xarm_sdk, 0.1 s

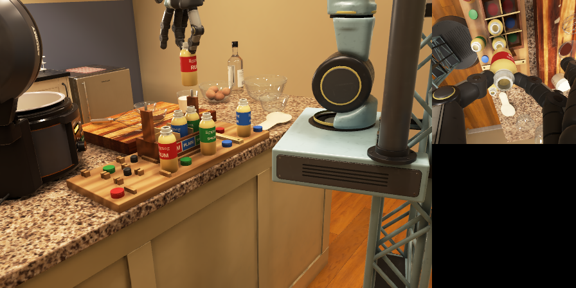R 526 -75 352, 4 -3 -100, 86 -51 5, 26, tips 0 -26 175, 30 94 176, 0 23 177, -30 95 176. Camera -44 982 470, 40 -85 -34, -91 -41 -5
arm.set_servo_cartesian([526.3, -74.9, 352.1, 177.3, 0.3, 59.6])
arm.set_gripper_position(145)
arm.move_thumb(0.0, -26.2, 175.1)
arm.move_index(30.3, 94.0, 176.3)
arm.move_middle(0.0, 23.1, 177.1)
arm.move_ring(-30.3, 94.7, 176.4)

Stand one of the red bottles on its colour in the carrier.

arm.set_servo_cartesian([541.0, -18.7, 343.0, 177.4, -0.1, 59.7])
arm.set_gripper_position(62)
arm.move_thumb(0.0, -7.2, 168.1)
arm.move_index(30.3, 93.9, 176.2)
arm.move_middle(0.0, -5.5, 165.1)
arm.move_ring(-30.3, 94.3, 176.2)
